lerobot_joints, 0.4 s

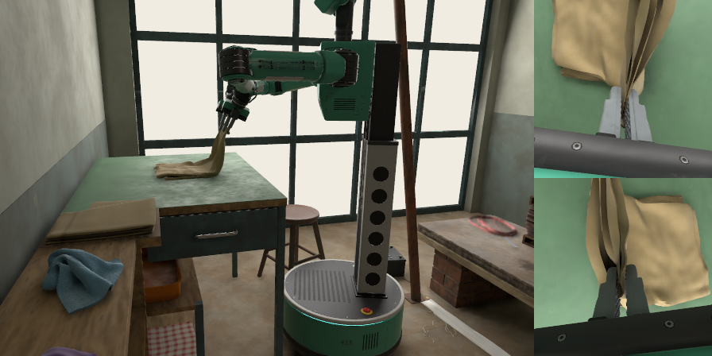R joints 75 45 -85 111 78 -55 -47, 581 -85 999, 23 50 -84, 87 28 41, 8. L joints 92 32 -103 122 -125 72 21, 538 50 1011, 46 -15 -87, -87 -26 -42, 6. Torso joints 702. Base. Camera 203 1714 1225, 9 -97 -25, -100 -10 1
{"right_j1.pos": 75.3, "right_j2.pos": 44.9, "right_j3.pos": -85.1, "right_j4.pos": 110.9, "right_j5.pos": 77.8, "right_j6.pos": -55.1, "right_j7.pos": -47.4, "right_grip.pos": 7, "left_j1.pos": 91.5, "left_j2.pos": 31.9, "left_j3.pos": -103.0, "left_j4.pos": 122.1, "left_j5.pos": -124.9, "left_j6.pos": 72.0, "left_j7.pos": 21.4, "left_grip.pos": 5, "t1.pos": 702.4, "forward.pos": 0.0, "left.pos": 0.0, "turn_left.pos": 0.0}

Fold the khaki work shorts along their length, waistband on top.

{"right_j1.pos": 68.1, "right_j2.pos": 50.9, "right_j3.pos": -88.2, "right_j4.pos": 121.1, "right_j5.pos": 63.0, "right_j6.pos": -50.0, "right_j7.pos": -41.4, "right_grip.pos": 5, "left_j1.pos": 83.6, "left_j2.pos": 27.1, "left_j3.pos": -108.4, "left_j4.pos": 129.0, "left_j5.pos": -141.9, "left_j6.pos": 78.9, "left_j7.pos": 36.4, "left_grip.pos": 3, "t1.pos": 699.2, "forward.pos": -0.1, "left.pos": 0.0, "turn_left.pos": 0.0}
